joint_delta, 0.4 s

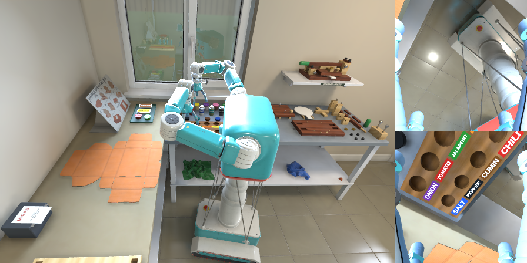R joints 72 95 -45 127 -68 98 144, 336 -353 226, 0 0 -100, 0 100 0, 126, tips 0 -73 123, 72 0 123, 0 72 123, -72 0 123. L joints 104 18 -62 92 -79 101 7, 352 -53 229, 0 0 -100, 0 -100 0, 126, tips 0 73 123, 73 0 123, 0 -73 123, -73 0 123. Torso joints 363. Base. Camera 172 933 877, 9 -81 -58, -99 -14 5

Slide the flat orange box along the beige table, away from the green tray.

R500502501502501499500500r500500500 L501499500502500500503500 B526496548
